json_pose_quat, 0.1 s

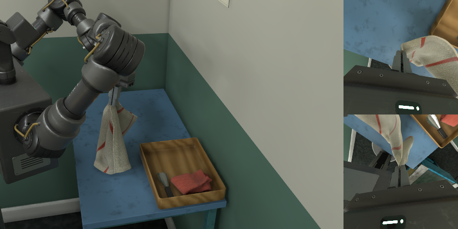R 330 -197 314, -16 0 -99, 48 -87 -8, 3. L 439 -8 192, 12 4 -99, -21 -98 -6, 3. Base. Camera -232 -1230 969, 53 67 -51, 80 -59 6
{"right": {"position": [0.330, -0.197, 0.314], "rotation": [0.021, -0.965, -0.251, 0.079], "gripper": 0.003}, "left": {"position": [0.439, -0.008, 0.192], "rotation": [0.025, -0.992, 0.106, -0.058], "gripper": 0.003}, "base": [0.000, 0.000, 0.000]}

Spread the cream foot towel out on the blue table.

{"right": {"position": [0.337, -0.177, 0.313], "rotation": [0.018, -0.941, -0.331, 0.065], "gripper": 0.000}, "left": {"position": [0.430, 0.037, 0.215], "rotation": [0.043, -0.993, 0.094, -0.048], "gripper": 0.001}}
